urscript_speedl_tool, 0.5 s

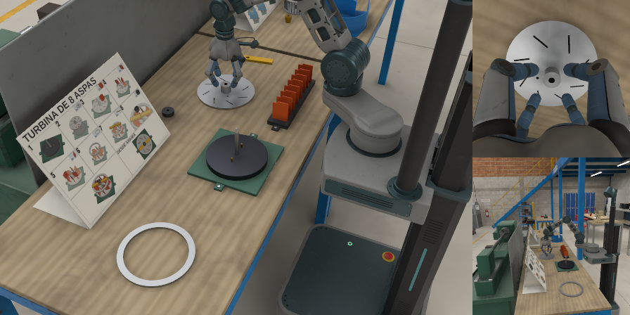R -43 1008 1484, 0 100 0, -78 0 -63, 64, tips 0 -41 157, 41 0 158, 0 41 158, -41 0 158. Base. Camera 1070, 0 68 73, 100 1 0

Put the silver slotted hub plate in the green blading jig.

speedl(in_tool([0.002, 0.001, 0.057, 0.00, 0.00, 0.00]), a=5)
rq_move(153)
set_thumb([0.000, 0.000, 0.000])
set_index([0.000, 0.000, 0.000])
set_middle([0.000, 0.000, 0.000])
set_ring([0.000, 0.000, 0.000])
set_base([0.000, 0.000, 0.000])
